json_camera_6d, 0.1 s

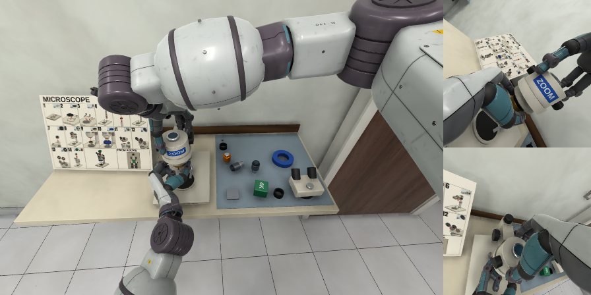R -147 -29 587, 0 73 69, 48 -60 64, 80, tips 21 5 153, 34 105 154, 9 106 155. L -149 52 659, 37 -60 71, 93 26 -27, 23, tips 22 -28 153, 22 -88 155, 9 -56 79. Base. Head -3 43. Camera 1352, 0 -73 -68
{"right": {"position": [-0.147, -0.029, 0.587], "rotation": [-0.878, -0.331, 0.347, 0.479, -0.601, 0.640], "gripper": 0.080, "thumb": [0.021, 0.005, 0.153], "index": [0.034, 0.105, 0.154], "middle": [0.009, 0.106, 0.155]}, "left": {"position": [-0.149, 0.052, 0.659], "rotation": [0.028, -0.759, -0.650, 0.927, 0.262, -0.267], "gripper": 0.023, "thumb": [0.022, -0.028, 0.153], "index": [0.022, -0.088, 0.155], "middle": [0.009, -0.056, 0.079]}, "base": [0.000, 0.000, 0.000], "head": [-0.052, 0.747]}

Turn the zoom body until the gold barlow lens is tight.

{"right": {"position": [-0.147, -0.028, 0.584], "rotation": [-0.875, -0.333, 0.352, 0.485, -0.601, 0.636], "gripper": 0.066, "thumb": [0.025, 0.021, 0.154], "index": [0.033, 0.096, 0.154], "middle": [0.008, 0.096, 0.153]}, "left": {"position": [-0.150, 0.053, 0.657], "rotation": [0.026, -0.760, -0.649, 0.943, 0.235, -0.237], "gripper": 0.009, "thumb": [0.024, -0.043, 0.150], "index": [0.025, -0.069, 0.150], "middle": [0.009, -0.055, 0.080]}, "base": [0.000, 0.000, 0.000], "head": [-0.051, 0.747]}
